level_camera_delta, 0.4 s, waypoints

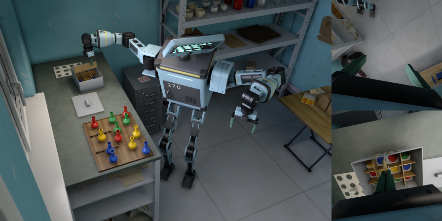R -540 1212 2017, 5 100 3, 47 1 -88, 2. L 461 1114 1212, 0 100 0, 93 0 -38, 110. Base. Camera 1376, 2 64 77, 100 -3 0

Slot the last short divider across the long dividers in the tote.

R500561498496500505498 L500500500 B500500500
